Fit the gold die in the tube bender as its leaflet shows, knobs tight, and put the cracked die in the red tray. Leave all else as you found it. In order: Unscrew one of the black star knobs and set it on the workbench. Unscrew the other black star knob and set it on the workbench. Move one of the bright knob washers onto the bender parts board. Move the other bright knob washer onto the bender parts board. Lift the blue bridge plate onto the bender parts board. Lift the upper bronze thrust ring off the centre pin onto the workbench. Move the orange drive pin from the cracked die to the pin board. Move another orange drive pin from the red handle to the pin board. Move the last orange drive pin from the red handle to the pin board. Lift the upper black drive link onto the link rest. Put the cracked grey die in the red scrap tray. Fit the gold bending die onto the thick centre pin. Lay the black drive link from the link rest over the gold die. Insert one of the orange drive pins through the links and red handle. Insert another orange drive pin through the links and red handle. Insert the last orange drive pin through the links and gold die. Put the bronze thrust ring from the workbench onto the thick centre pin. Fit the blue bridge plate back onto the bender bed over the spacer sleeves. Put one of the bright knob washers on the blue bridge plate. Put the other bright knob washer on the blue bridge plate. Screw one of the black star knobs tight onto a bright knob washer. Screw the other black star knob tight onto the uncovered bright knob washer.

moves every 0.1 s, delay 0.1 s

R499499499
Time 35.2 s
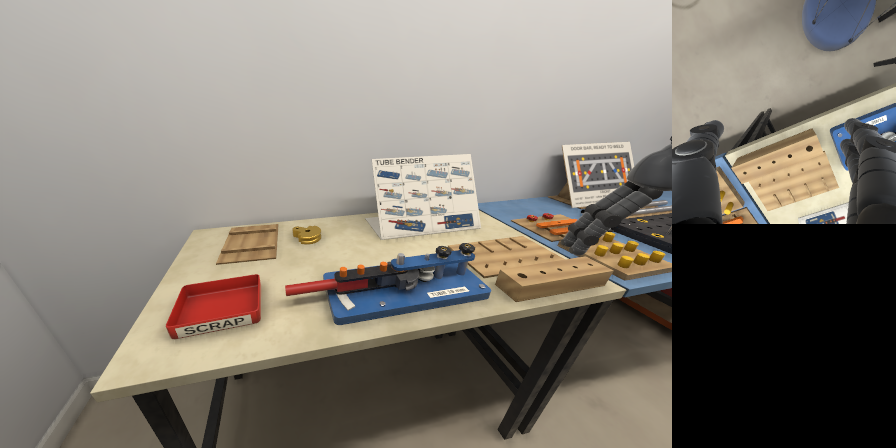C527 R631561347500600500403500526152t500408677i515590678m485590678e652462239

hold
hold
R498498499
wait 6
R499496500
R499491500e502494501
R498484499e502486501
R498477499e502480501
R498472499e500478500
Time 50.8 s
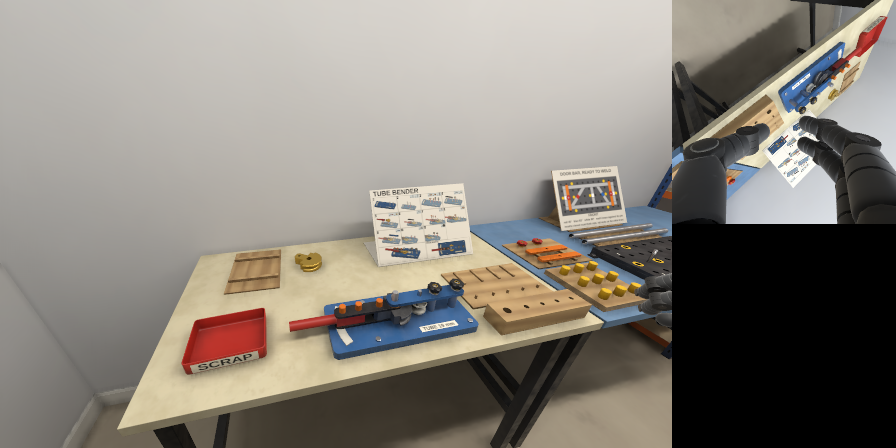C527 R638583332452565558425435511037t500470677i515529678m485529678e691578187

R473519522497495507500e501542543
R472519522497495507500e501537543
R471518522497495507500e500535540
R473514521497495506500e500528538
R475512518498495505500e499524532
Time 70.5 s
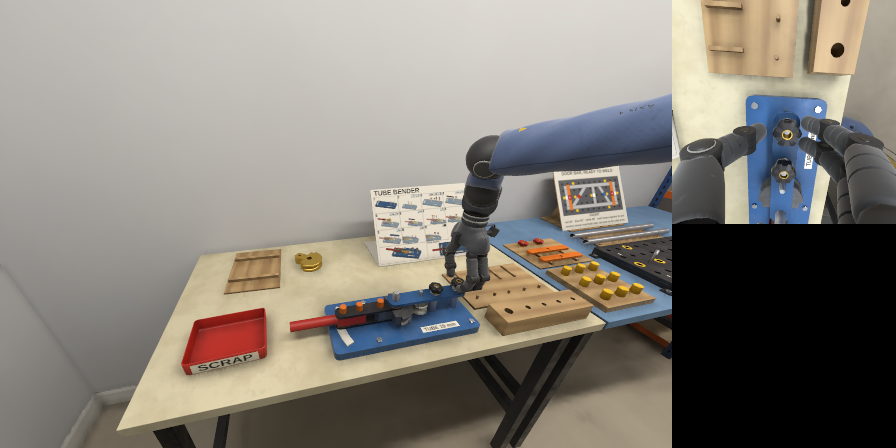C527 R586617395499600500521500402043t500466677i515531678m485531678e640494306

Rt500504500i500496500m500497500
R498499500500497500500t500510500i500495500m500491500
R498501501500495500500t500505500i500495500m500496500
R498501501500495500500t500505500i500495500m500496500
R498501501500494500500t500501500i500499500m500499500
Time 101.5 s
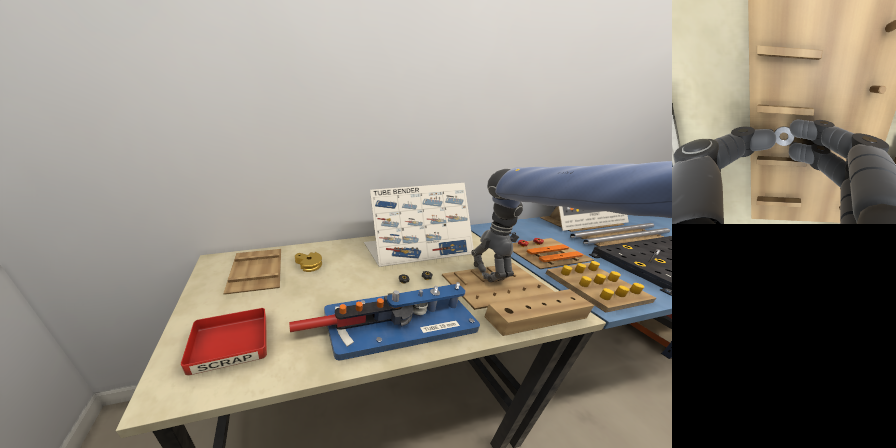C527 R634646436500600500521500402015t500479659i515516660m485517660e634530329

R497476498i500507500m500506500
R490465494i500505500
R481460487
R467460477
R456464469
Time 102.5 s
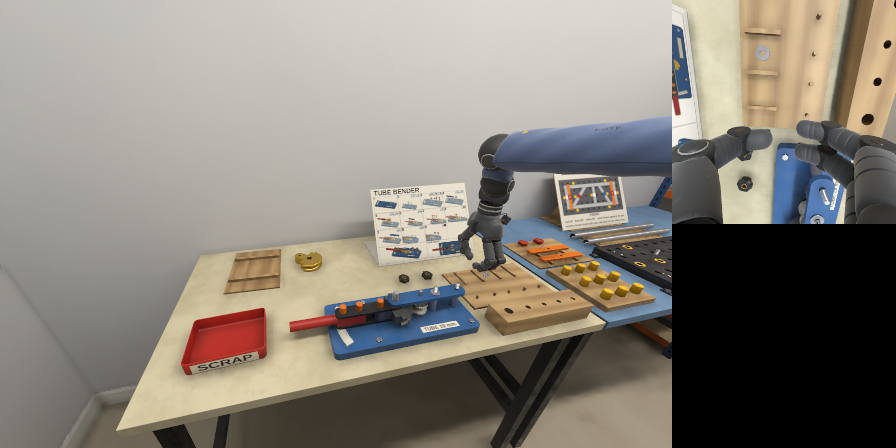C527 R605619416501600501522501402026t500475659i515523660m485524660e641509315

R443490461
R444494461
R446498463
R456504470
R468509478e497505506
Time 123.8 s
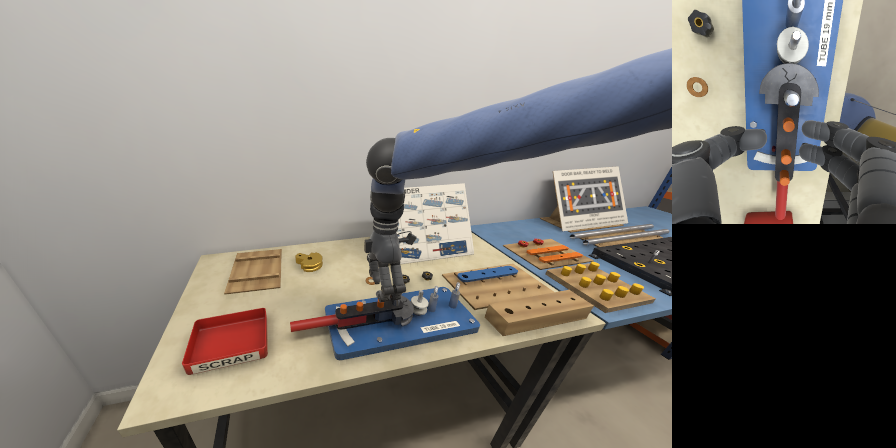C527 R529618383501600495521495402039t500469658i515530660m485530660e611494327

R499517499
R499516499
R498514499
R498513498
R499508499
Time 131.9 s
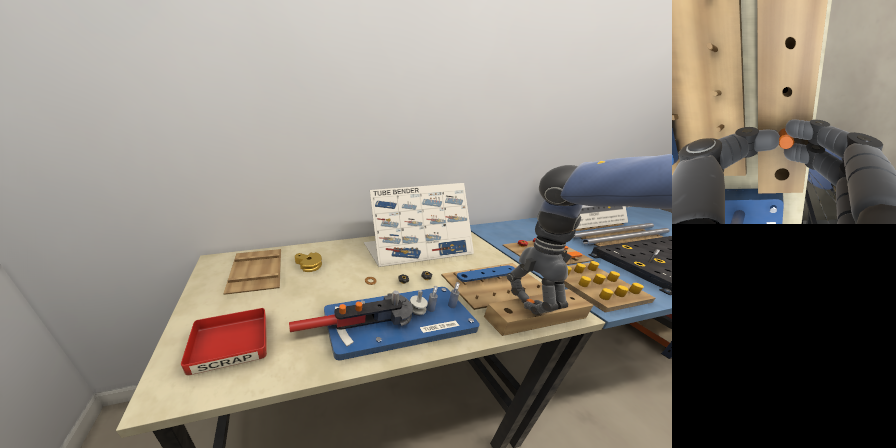C527 R635634387501600494521494402005t500484658i515511660m485511660e661509293

R498500499
R499499499
hold
Rt500504497i500497499
Rt500502499i500499500m500498499
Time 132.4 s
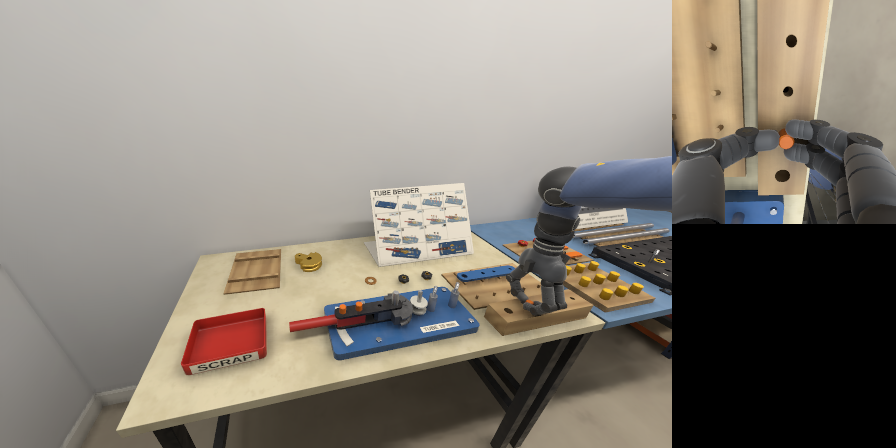C527 R634634387501600494521494402005t500484658i515511660m485511660e662511293

R499498499t500499500i500501500m500501500
Rt500498500i500502500m500502500
R499497499t500497500i500503500m500503500
R499492499t500496500i500504500m500504500
R498485499t500494500i500508500m500509500
R498480499t500497500
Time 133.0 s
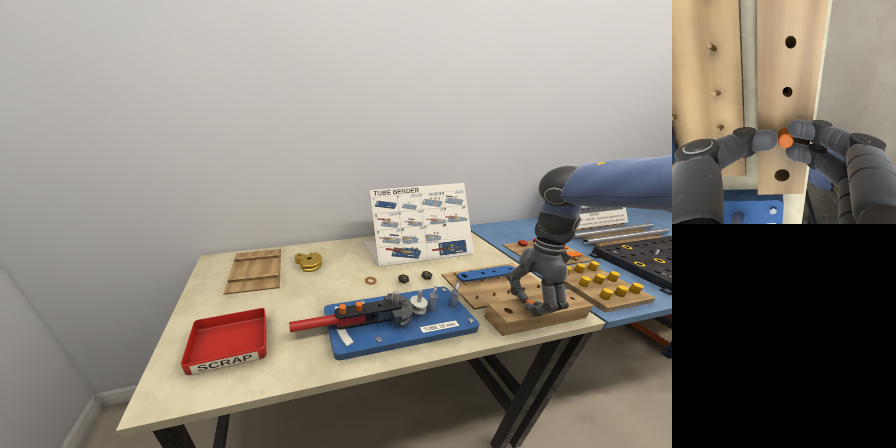C527 R635633387501600494521493402011t500480658i515514660m485514660e662510292

R498478500m500505500
R489477500
R475477498
R456479497500499500500e489489507
R439481497e484488513
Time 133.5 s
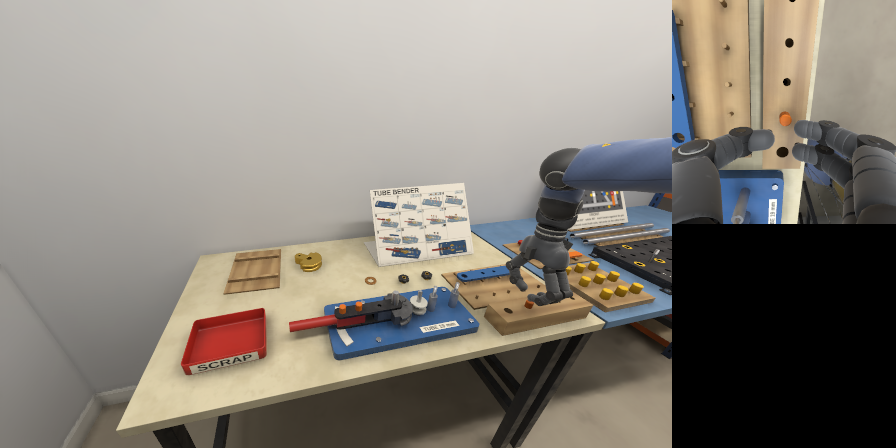C527 R630623386501600494521494402021t500477658i515521660m485521660e660505291

R429485496e480490518
R426489495e478493522
R426492495e477495524
R427493496e475496525
R427495496e473497527
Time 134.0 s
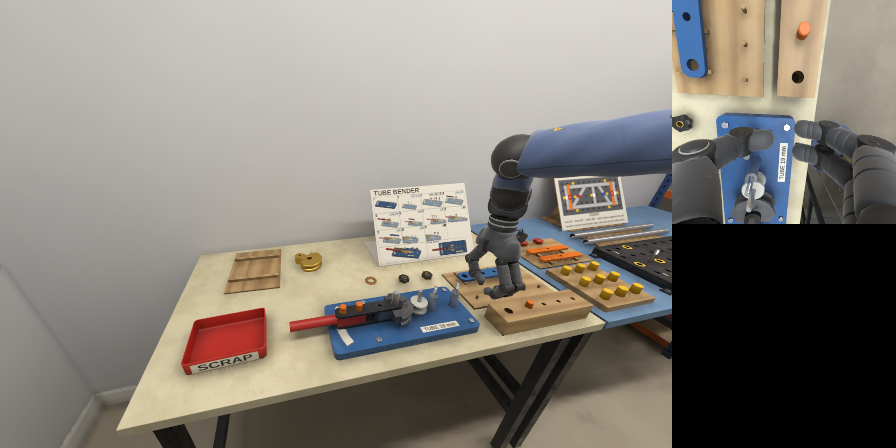C527 R595616384502600494522494403021t500477658i515521660m485521660e649499300

R426496495e470498528
R426496495e468499529
R426498495e466501529
R426500496e463502530
R426502496e460503530
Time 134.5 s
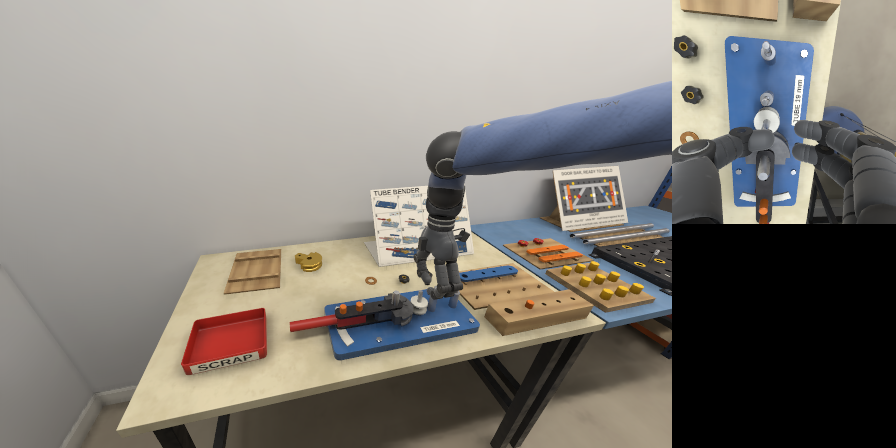C527 R557614382502600494521494403021t500477658i515521660m485521660e632496315

R426503495e458505530
R428506495500500501500e457507529
R438511496e462510526
R453516497
R472517498
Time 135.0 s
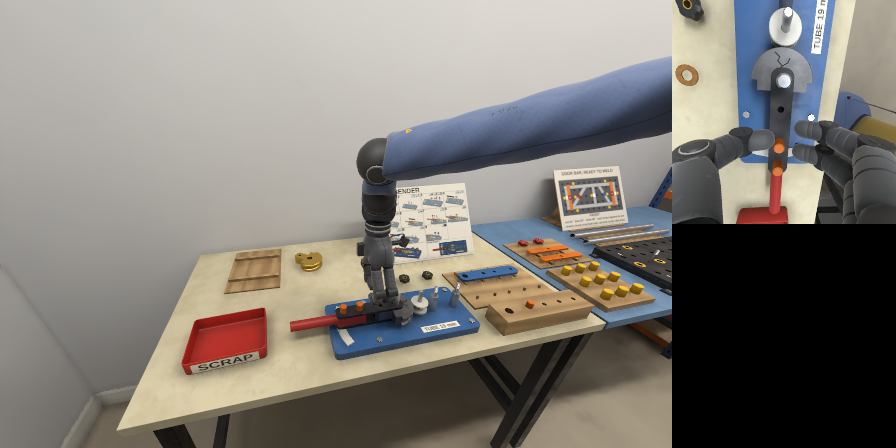C527 R521618380502600494521493403021t500477658i515521660m485521660e608497330

R489517499
R498515499
R500514498
R499510499
hold
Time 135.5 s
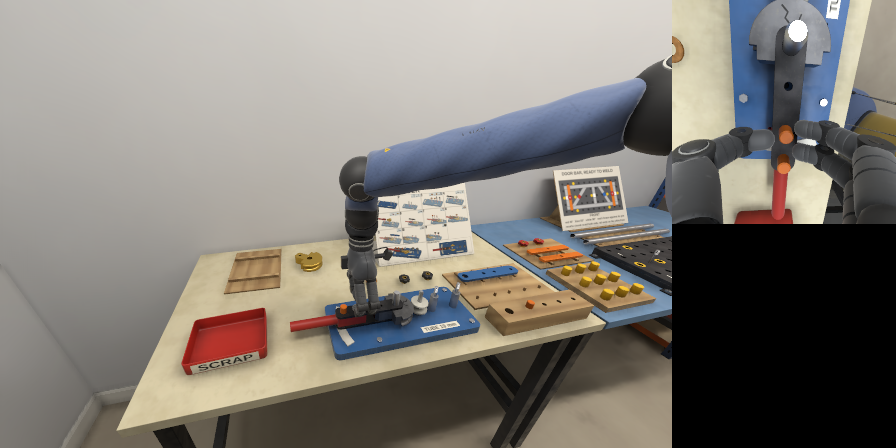C527 R514627379501600493521493403021t500477658i515521660m485521660e604504336

hold
hold
hold
R499500499t500507500i500495500m500495500
R499501499
Ri500495500m500495500
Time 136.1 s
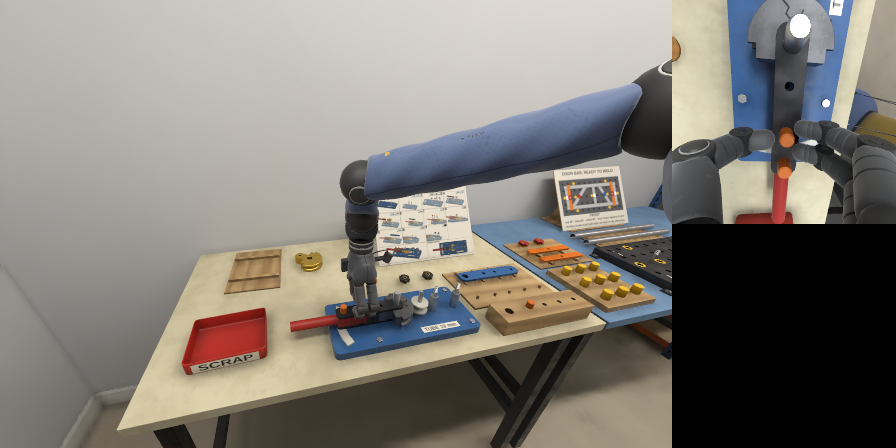C527 R514628379501600494521494403019t500479658i515520660m485520660e604504336

Rt500503500i500495500m500495500
Rt500498500i500495500m500495500
Rt500497500i500495500m500495500
Rt500499500i500500499m500500499
R499499500t500503499i500500499m500500499
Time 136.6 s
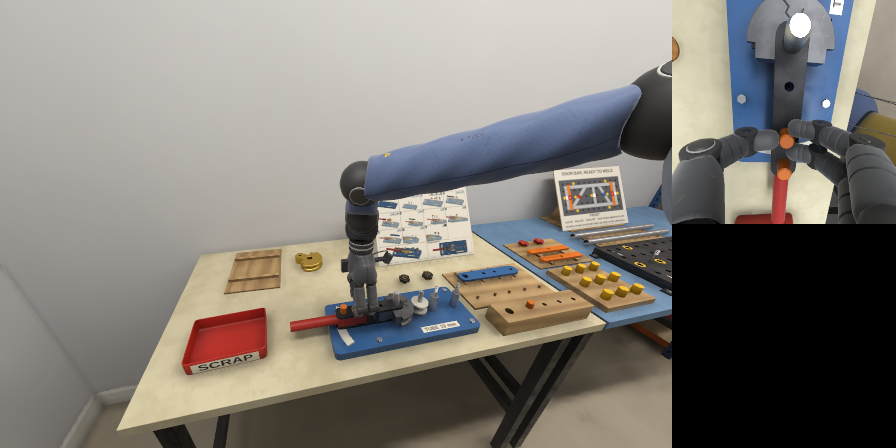C527 R514628379501600494521494403008t500482658i515513660m485513660e604505336

Rt500505498i500498498m500498498
R499497499
R499485499
R499471499t500504499i500496499m500496499
R499462499e500478489
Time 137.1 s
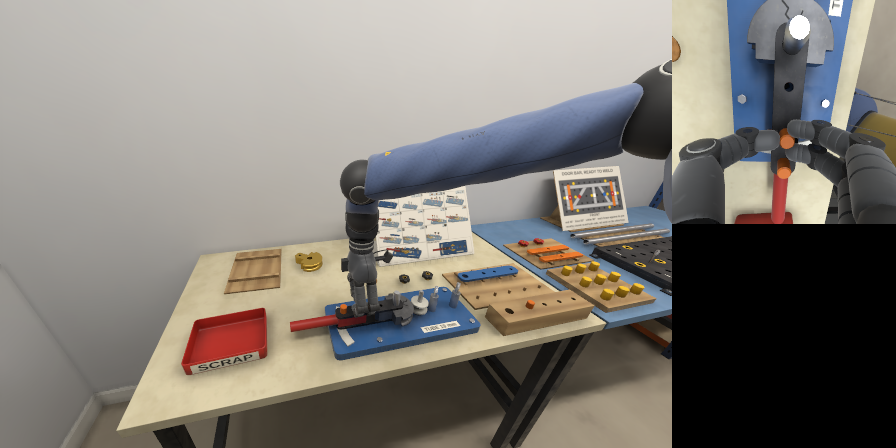C527 R514626379501600494522494403006t500484658i515513659m485513659e604504335

R501461499e500477487
R513462501t500504498i500496498m500496498e505469479
R530466502e513465472
R550472504e527474469
R564480504e539488470
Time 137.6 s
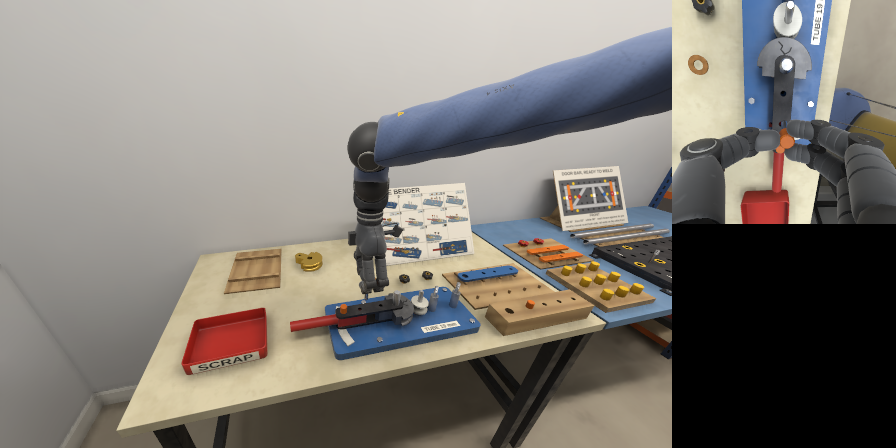C527 R521608380501600494522494403005t500485658i515512660m485512660e607488325

R570489505e543497472
R571493505e541499473
R570496504e538502474
R570497504e535503475
R570500504e533505476
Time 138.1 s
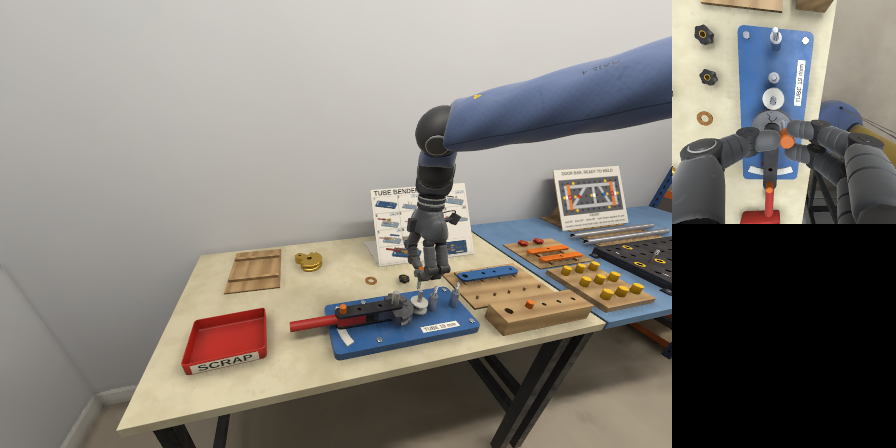C527 R556602383500600494522494403005t500485658i515512660m485512660e628485310

R570502505e530506478
R571504505e528508479
R571504504e526508480
R570506504e524510482
R570507505e521511485
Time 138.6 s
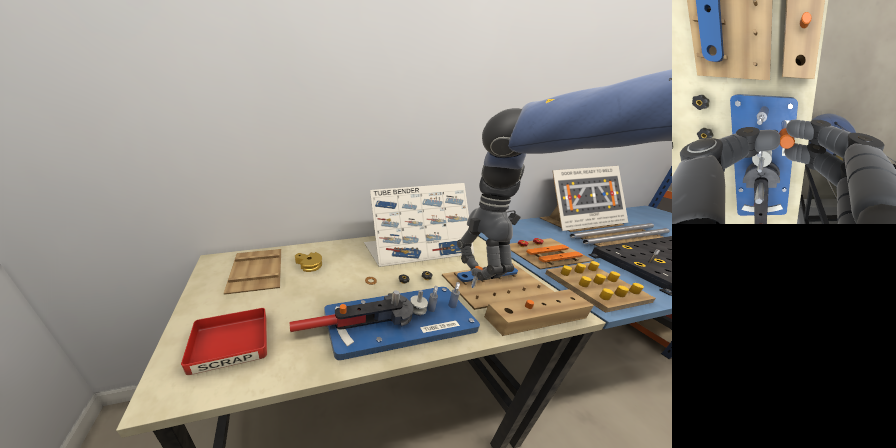C527 R594604385500600494522494403005t500485658i515512660m485512660e644488297

R570510505e520513488
R569512505e521520491
R568516504e520522494
R565520504e516521497
R550523504e511518501
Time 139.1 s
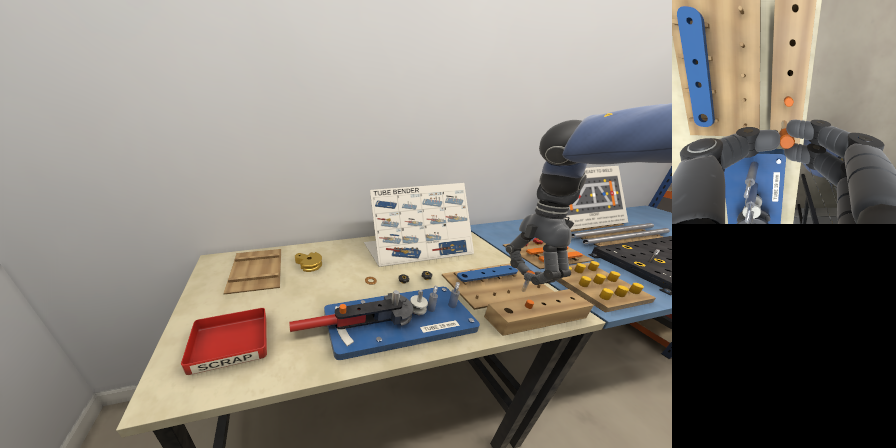C527 R631610388500600493522494403005t500485658i515512660m485512660e656496290

R533524503
R516516501
R504508500
hold
hold
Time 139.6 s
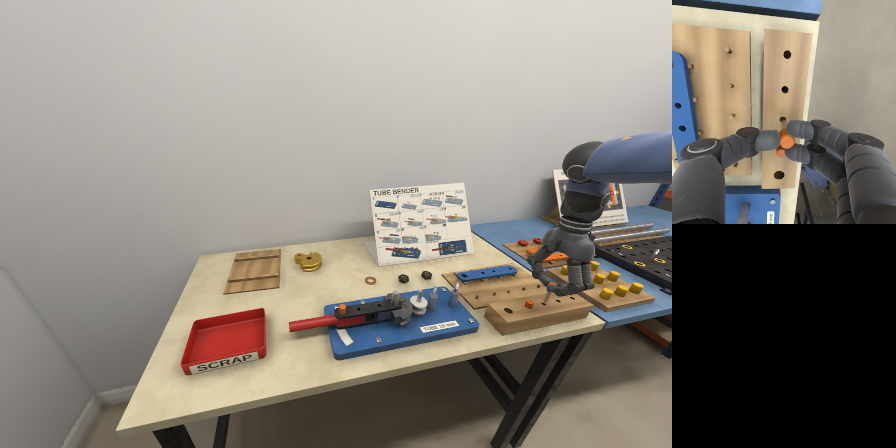C527 R647621390500600494522494403005t500485658i515512660m485512660e659502290

hold
hold
hold
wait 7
R498500500
R498502500
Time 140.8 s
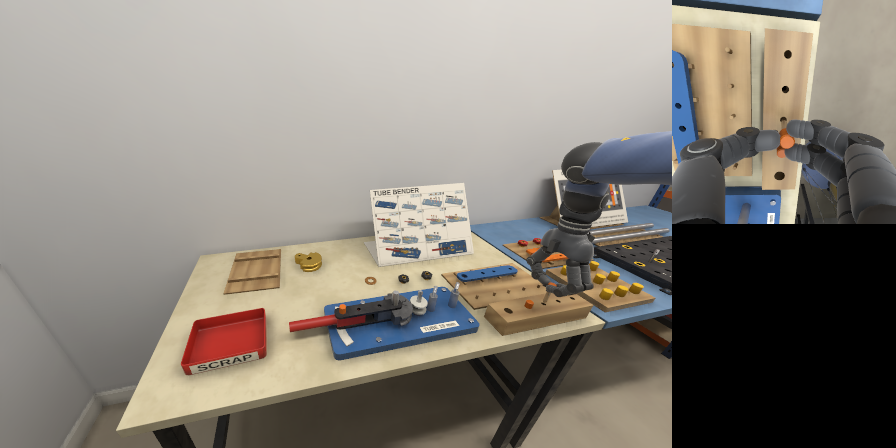C527 R647621390501600494521494403005t500485658i515512660m485512660e660502290

R499503499
R499503499
R499504499
R499504499
R499504499
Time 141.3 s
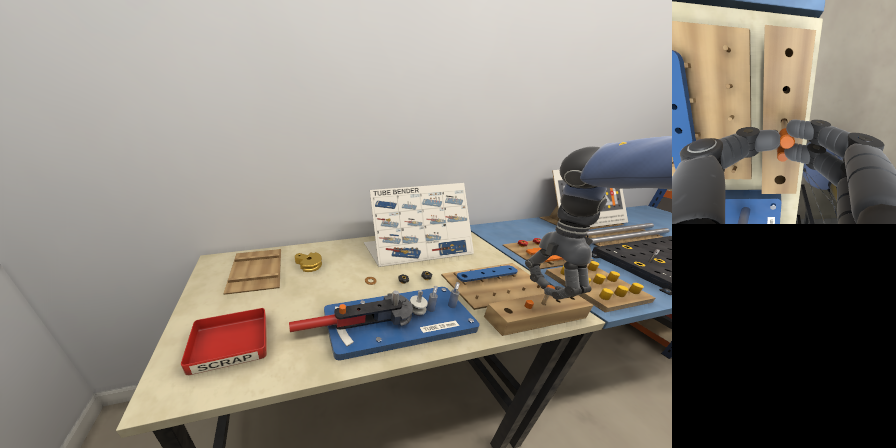C527 R647624390501600494522494403005t500485658i515512660m485512660e660504291

R498504499
R498504499
R499504499
R499504499
R499504499
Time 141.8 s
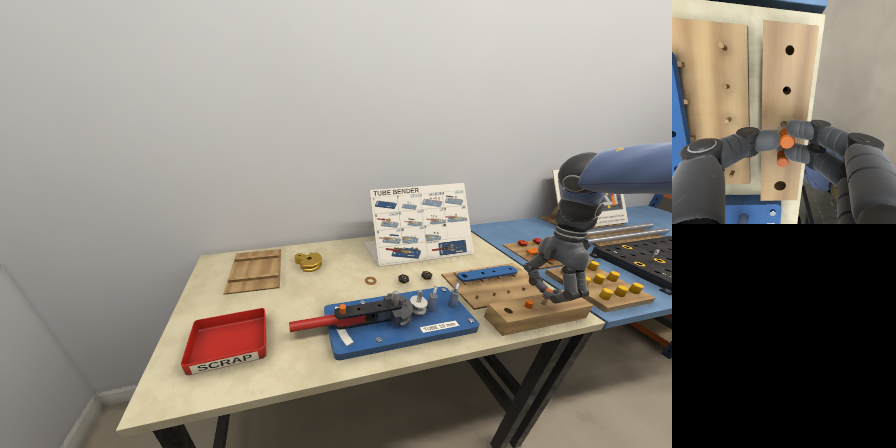C527 R647627390501600494521494403005t500485658i515512660m485512660e661505291

R498504500
R498504500
R498504499
R499504499
R499504499
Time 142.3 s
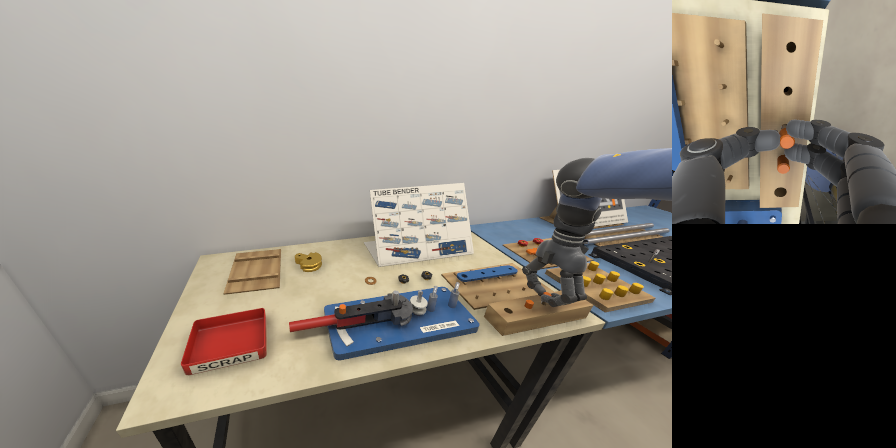C527 R647630390501600494521494403005t500485658i515512659m485512660e661507292

R499504499
R498504499
R498504499
R499504499e503510503
R499502499e503510503
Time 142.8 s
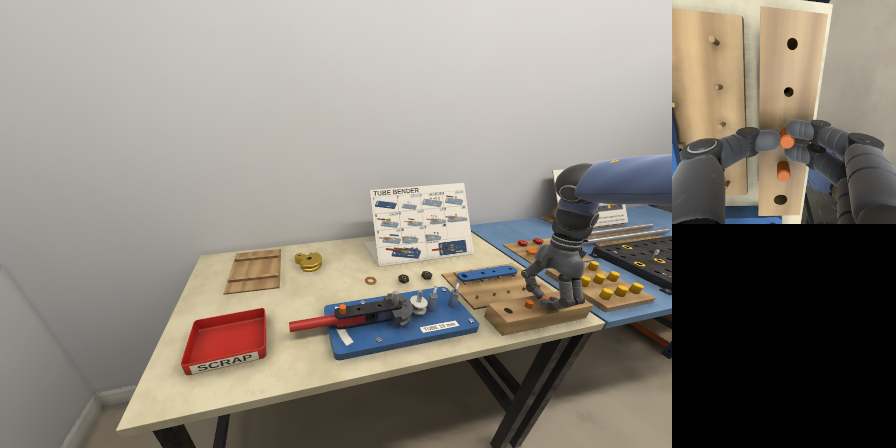C527 R647633390501600494521494403005t500485658i515512659m485512660e661509292

Ri500497499
R498499500
hold
hold
Rt500502499i500498499m500498499
R499497499t500500499i500499500m500499500
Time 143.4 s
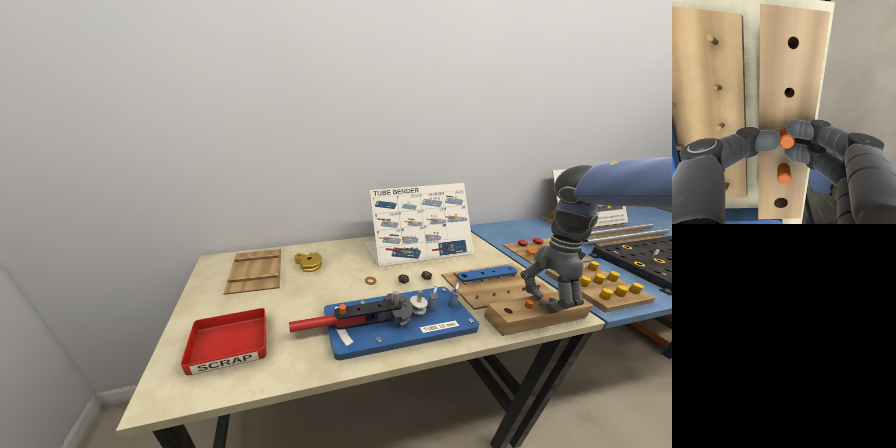C527 R647634390501600494521494403005t500485658i515512660m485512660e662511292

Rt500498500i500502500m500502500
R499495499t500497500i500503500m500503500
R498490499t500496500i500504500m500505500
R498484499t500494500i500507500m500508500
R499481499t500496500
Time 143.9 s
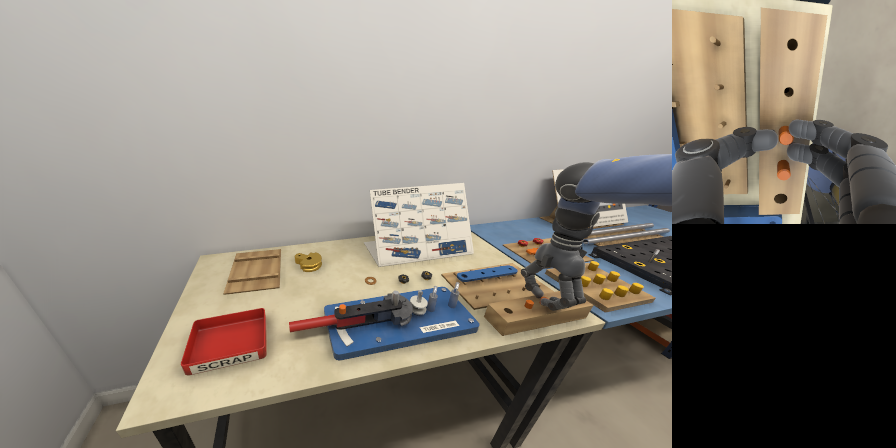C527 R647632390501600494521494403013t500480658i515516660m485516660e662510292

R497480499t500498500m500504500
R485479498
R469479497
R451480496e489489507
R438483495e486489510
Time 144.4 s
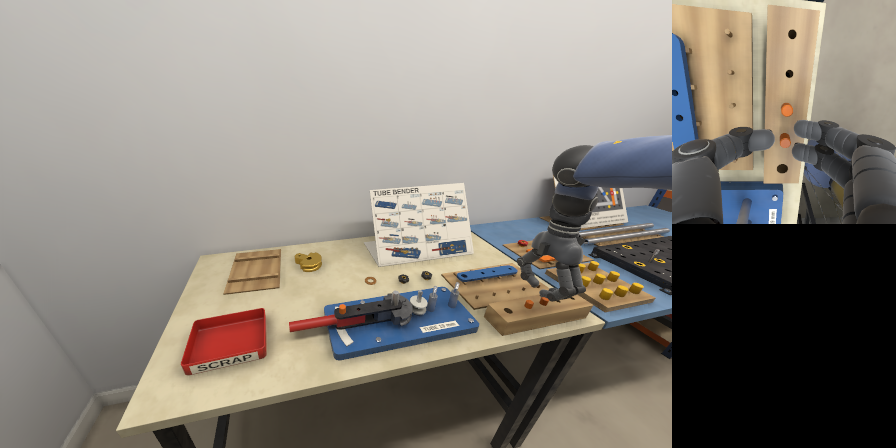C527 R639622389501600494521494402021t500477658i515521660m485521660e661505291

R431487494e485491513
R430490493e484494516
R430492494e482495519
R429493494e480496521
R428494494e478497523
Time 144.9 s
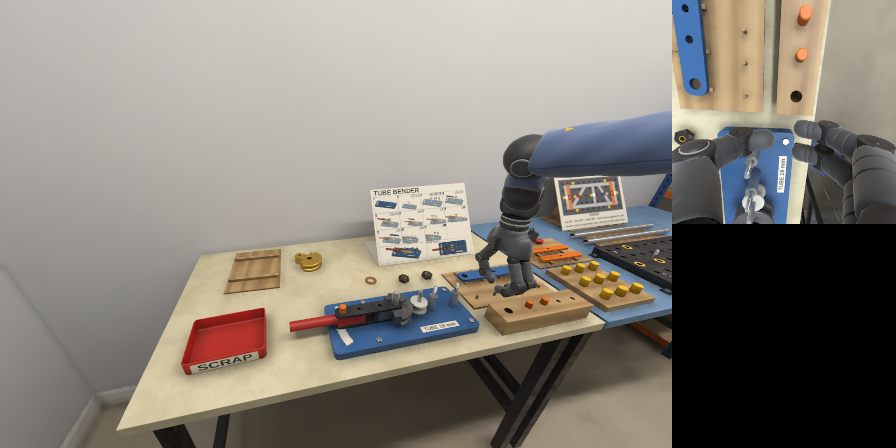C527 R604616386502600494521494403021t500477658i515521660m485521660e652499297

R429495493e477498524
R429497493e474498525
R429497493e472499526
R429498494e469500527
R429498494e467500528
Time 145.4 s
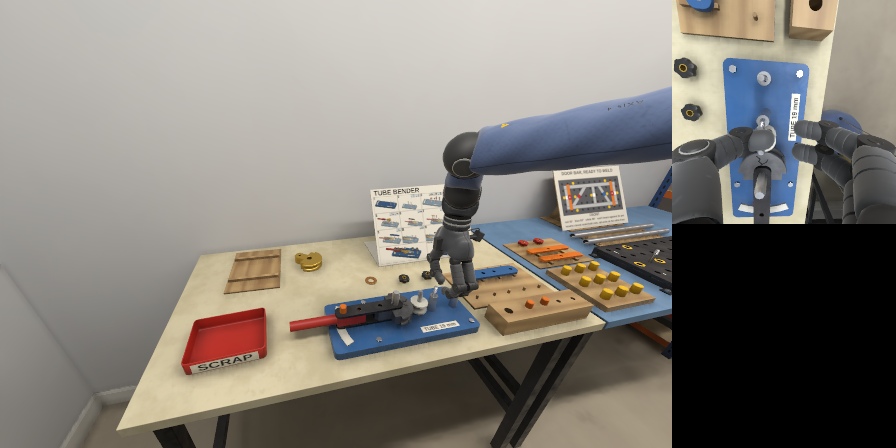C527 R567614383502600494521494403021t500477658i515521660m485521660e638495310

R429499494e465502528
R429500493e462502528
R429502493e460504528
R429502494e458505528
R431505494e456508527
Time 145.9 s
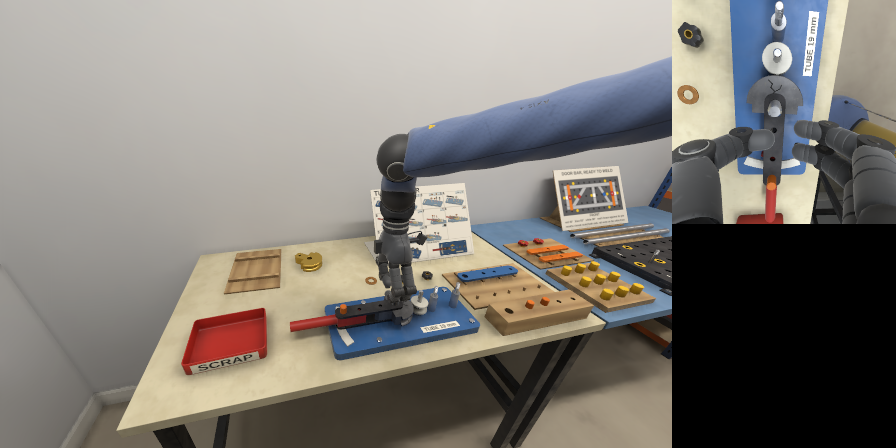C527 R531615379502600494521494403021t500477658i515521660m485521660e617495324

R434508494e456509525
R446512495
R462515496
R481516497
R494515499
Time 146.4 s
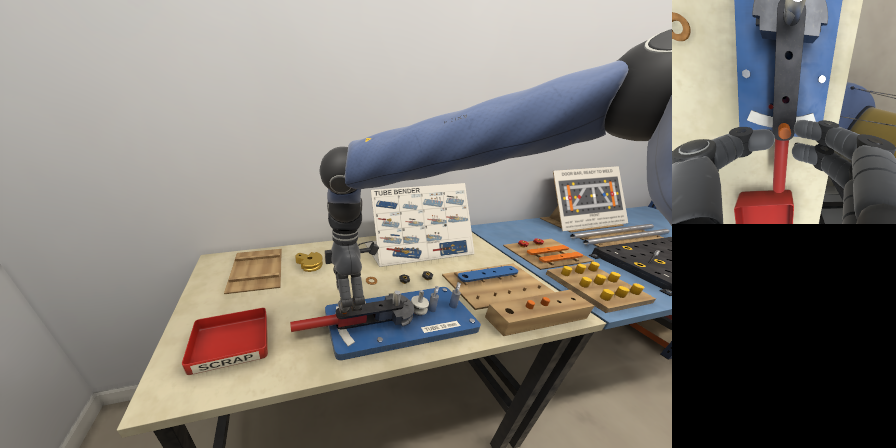C527 R504621377502600493521493403021t500477658i515521660m485521660e596499336

R500514499
R499513499
R498508499
hold
hold
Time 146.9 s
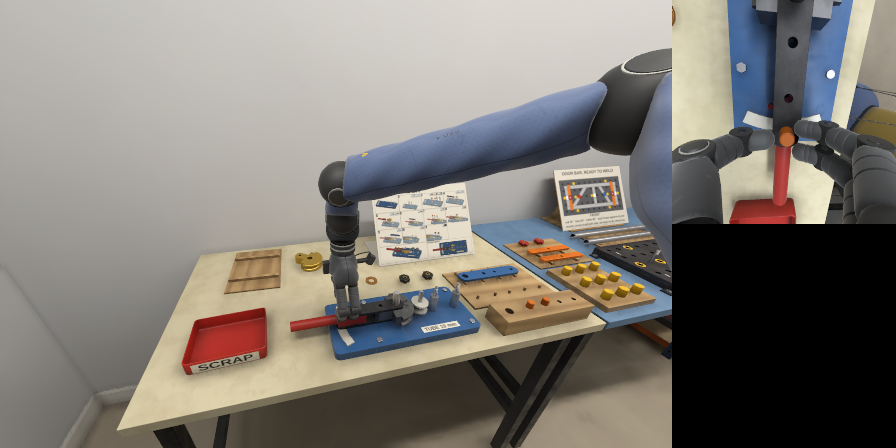C527 R503628377501600494522493403021t500477658i515521660m485521660e595504339

hold
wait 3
R499499500
R500500500
hold
hold
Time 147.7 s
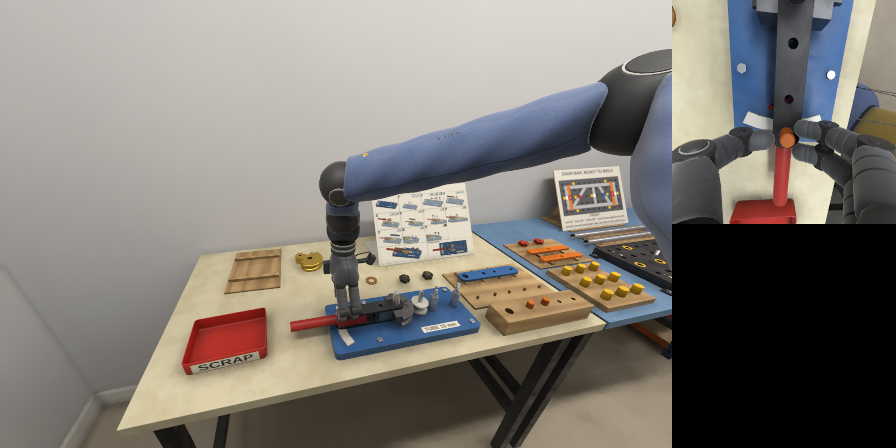C527 R503628377501600494521494403021t500477658i515521660m485521660e595504339

hold
R499500499t500507500i500495500m500495500
hold
R499500499i500495500m500495500
Rt500503500i500495500m500495500
Rt500503500i500495500m500495500
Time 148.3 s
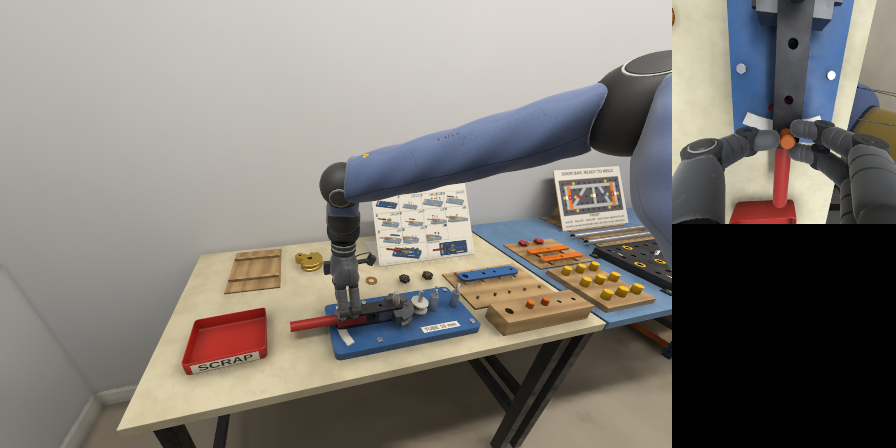C527 R503628377501600494521494403009t500484658i515516660m485516660e596504339

Rt500498500i500495500m500499500
Rt500499499i500500499m500499499
Rt500501498i500499498m500498498
Rt500503498i500500499
R499497499
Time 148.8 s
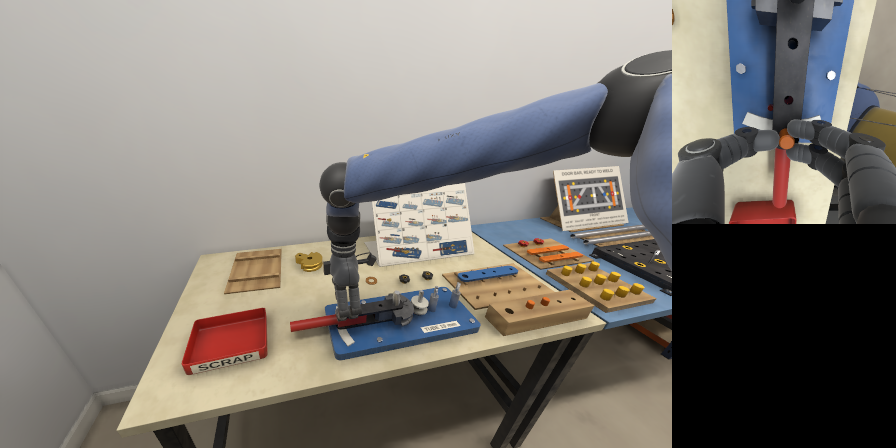C527 R503628377501600494521494403007t500483658i515513659m485514660e596504339

R499485499t500503499i500499499
R499472499e501483491
R499462499i500498499m500498499e500477488
R501461499m500497499
R512464501t500503499i500497499
